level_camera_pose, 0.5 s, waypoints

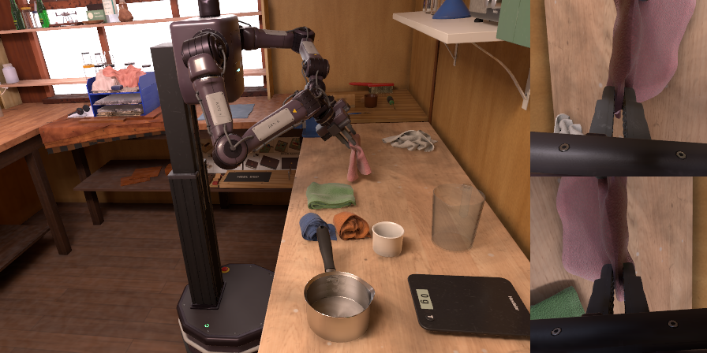R 260 481 1280, 63 77 7, 77 -62 -16, 9. L 281 478 1378, 60 77 -22, -76 63 15, 8. Base. Camera 1514, -3 42 91, 100 7 0
R565620570563577507577438484009 L570620595560577478424563515008 B500500500

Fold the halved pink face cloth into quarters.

R567621569565576510576436491005 L570620594563576482424565509004
